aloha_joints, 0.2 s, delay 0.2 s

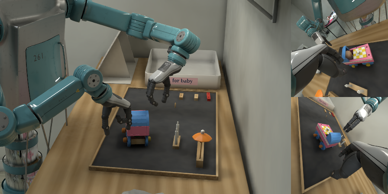R joints 40 29 -46 116 46 -77 3, 431 -61 131, 0 1 -100, 57 82 1, 39, tips 15 9 124, 15 84 126, 6 44 74. L joints 76 27 -69 69 106 -88 -82, 498 124 171, 0 0 -100, 50 86 0, 25, tips 15 -26 124, 24 -67 125, 7 -66 125. Torso joints 329. Base. Camera 1045 -1313 791, -36 86 -37, 92 39 1
[1.323, 0.474, -1.205, 1.196, 1.844, -1.543, -1.437, 0.26, 0.015, -0.026, 0.124, 0.024, -0.067, 0.125, 0.007, -0.066, 0.125, 0.694, 0.505, -0.803, 2.025, 0.800, -1.336, 0.054, 0.41, 0.015, 0.009, 0.124, 0.015, 0.084, 0.126, 0.006, 0.044, 0.074, 0.329, 0.000, 0.000, 0.000]

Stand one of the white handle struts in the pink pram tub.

[1.317, 0.551, -1.210, 1.173, 1.834, -1.391, -1.285, 0.08, 0.016, -0.036, 0.122, 0.023, -0.061, 0.124, 0.006, -0.061, 0.124, 0.696, 0.504, -0.803, 2.027, 0.800, -1.338, 0.056, 0.41, 0.015, 0.009, 0.125, 0.015, 0.084, 0.126, 0.006, 0.044, 0.075, 0.328, 0.000, 0.000, 0.000]
